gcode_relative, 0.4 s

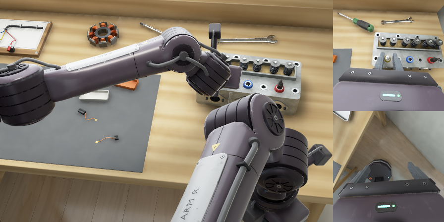R 565 -243 166, 0 0 -100, 0 -100 0, 110. L 780 100 86, 53 41 -74, 62 -78 1, 24. Camera 286 -410 875, 34 51 -79, 80 -60 -4

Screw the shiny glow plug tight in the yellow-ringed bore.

T1 G91 G1 X-0.2 Y0.4 Z0.2
T2 G91 G1 X-1.3 Y0.4 Z-0.7 A0.1 B0.2 C1.9 S0.0
